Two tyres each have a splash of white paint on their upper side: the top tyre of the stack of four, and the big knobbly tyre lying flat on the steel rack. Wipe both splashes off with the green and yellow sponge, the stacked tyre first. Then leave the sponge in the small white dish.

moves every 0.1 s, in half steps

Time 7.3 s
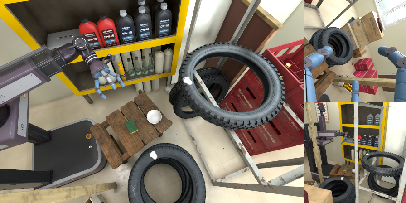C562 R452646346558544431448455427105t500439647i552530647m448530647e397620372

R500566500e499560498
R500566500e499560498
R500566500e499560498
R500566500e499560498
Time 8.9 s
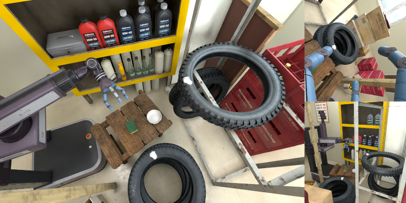C562 R452679346558543431447455428105t500439647i552530647m448530647e397652373

hold
hold
R500506500
R500514500e500514500
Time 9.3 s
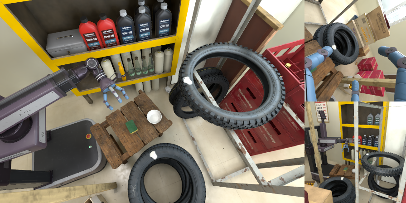C562 R452679346558543431447455428105t500439647i552530647m448530647e397652373

R500526500e500524500
R500536500e500536500
R500546500e500546500
R500554500e502552499
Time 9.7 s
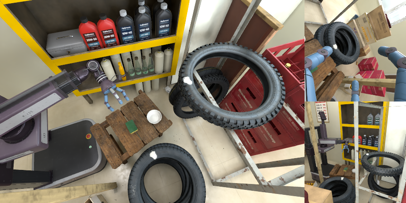C562 R452684346558543431447455428105t500439647i552530647m448530647e397657373

R502564499e501556497
R502572499e503560497
R500572500e503560497
R500570500e501560497
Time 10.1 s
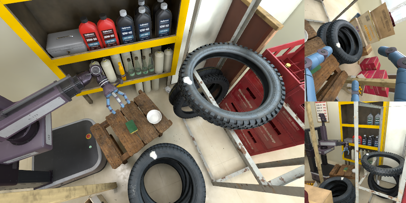C562 R452694346558544431448455427105t500439647i552530647m448530647e398667372

R500568500e499560498
R500566500e499560498
R500566500e499560498
R500566500e499560498
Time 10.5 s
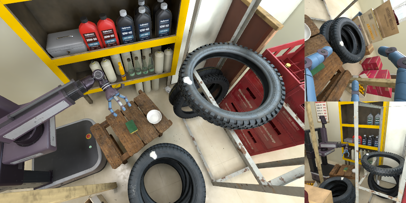C562 R452704346558544431448455427105t500439647i552530647m448530647e398677372

R500566500e499560498
R500566500e499560498
R500566500e499560498
R500566500e499560498
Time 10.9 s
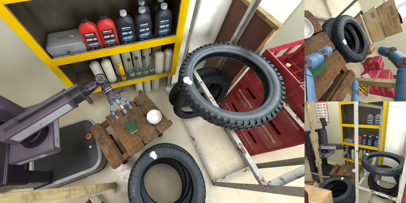C562 R452714346558544431448455427105t500439647i552530647m448530647e398687372

R500566500e499560498
R500566500e499560498
R500566500e499560498
R500566500e499560498
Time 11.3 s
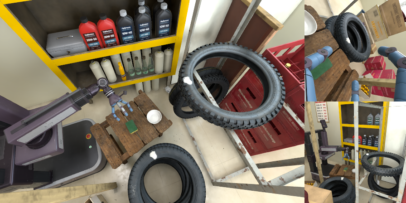C562 R452724346558544431448455427105t500439647i552530647m448530647e398697372

R500566500e499560498
R500566500e499560498
R500564500e499560498
R500566500e499560498
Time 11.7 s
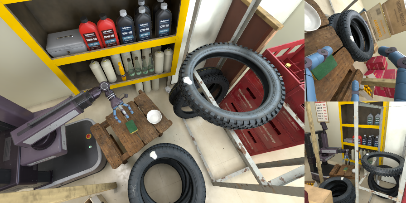C562 R452734346558544431448455427105t500439647i552530647m448530647e398707372

R500568500e499560498
R500566500e499560498
R500566500e499560498
R500566500e500560500
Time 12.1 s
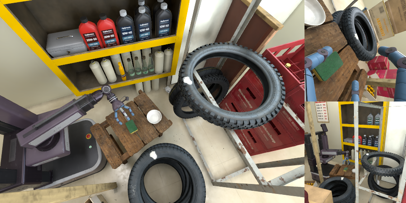C562 R452744346558544431448455427105t500439647i552530647m448530647e398717372

R500564500e500560500
R500560500e498560501
R500552500e498560501
R500542500e498548501
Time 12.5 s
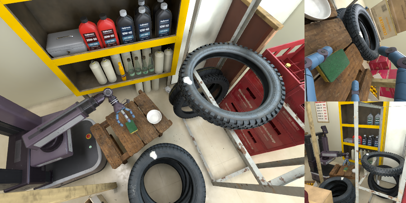C562 R452753346558544431448455428105t500439647i552530647m448530647e397727373

R500530500e498532501
hold
hold
R500502500
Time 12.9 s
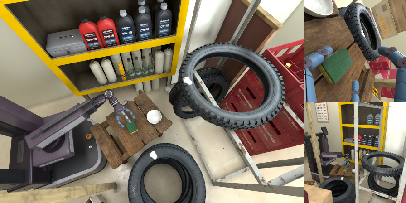C562 R452758346558543431447455428105t500439647i552530647m448530647e397731373

hold
hold
R505506496503500501500
R510512492506500504500
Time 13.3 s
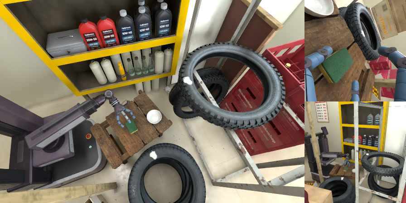C562 R452758346558543431448455428105t500439647i552530647m448530647e397731373

R517524482510500509500
R521534476513500512500
R522542476518500517500
R519546479520500518500
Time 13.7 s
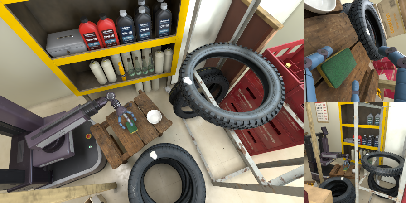C562 R455762343555551434450457425105t500439647i552530647m448530647e401731369

R514544486519500516500
R507538491519500514500
R505528496513500510500
R501518497
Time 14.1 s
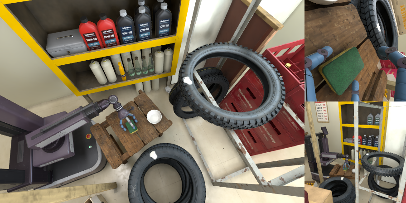C562 R457769341551562440453461421105t500439647i552530647m448530647e405731364

R502510499503500503500
hold
hold
hold
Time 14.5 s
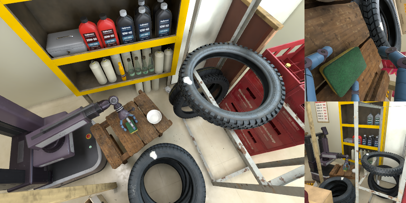C562 R457771341550563441454461420105t500439647i552530647m448530647e405732364

Rt500504500i498499500m502499500
Rt500509500i493496500m507496500
Rt500512500i490494500m510494500
Ri490494500m510494500
